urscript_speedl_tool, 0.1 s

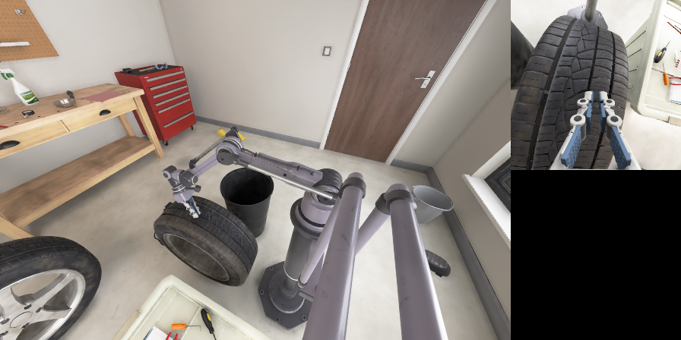R -296 707 507, 34 90 -26, -20 -21 -96, 9. Camera 1396, 0 64 76, 100 0 0

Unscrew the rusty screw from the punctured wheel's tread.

speedl(in_tool([0.011, 0.006, -0.027, 0.00, 0.00, 0.00]), a=5)
rq_move(233)
